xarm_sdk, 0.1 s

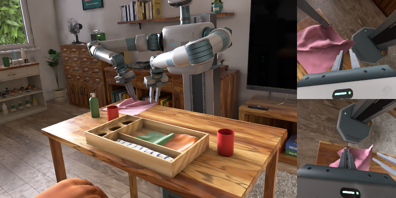R 328 -266 29, -20 26 -95, -9 96 28, 2. L 327 -102 35, -20 -33 -92, -88 48 2, 24. Base. Camera 1425 802 460, -73 -63 -28, -64 77 -6
right.set_servo_cartesian([328.2, -266.1, 28.6, 163.4, -9.5, -172.1])
right.set_gripper_position(13)
left.set_servo_cartesian([327.4, -102.0, 34.7, 178.6, -22.4, -117.9])
left.set_gripper_position(158)
base.move(0.0, 0.0, 0.0)

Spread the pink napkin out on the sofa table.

right.set_servo_cartesian([328.1, -265.9, 28.6, 163.4, -9.5, -172.1])
right.set_gripper_position(29)
left.set_servo_cartesian([327.0, -100.8, 35.4, 178.7, -22.4, -117.9])
base.move(0.0, -0.1, 0.0)
